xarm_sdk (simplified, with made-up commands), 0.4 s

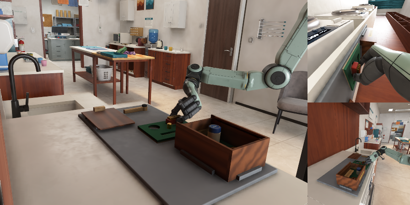R 641 -6 47, 76 29 -58, -35 93 1, 12, tips 20 34 148, 21 76 150, 8 54 76, -14 52 67. Base. Camera 886 868 371, -16 -95 -28, -99 16 4
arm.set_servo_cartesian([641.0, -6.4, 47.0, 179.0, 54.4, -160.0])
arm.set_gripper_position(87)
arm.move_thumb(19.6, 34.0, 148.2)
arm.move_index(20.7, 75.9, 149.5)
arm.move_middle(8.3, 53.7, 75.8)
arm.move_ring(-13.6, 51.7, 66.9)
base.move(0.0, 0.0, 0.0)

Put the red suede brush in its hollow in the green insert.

arm.set_servo_cartesian([641.1, -6.5, 38.9, 179.1, 54.4, -160.0])
arm.set_gripper_position(0)
arm.move_thumb(20.6, 45.5, 145.3)
arm.move_index(22.2, 64.8, 146.5)
arm.move_middle(8.3, 52.9, 76.5)
arm.move_ring(-13.5, 51.7, 66.8)
base.move(-0.1, 0.0, 0.0)
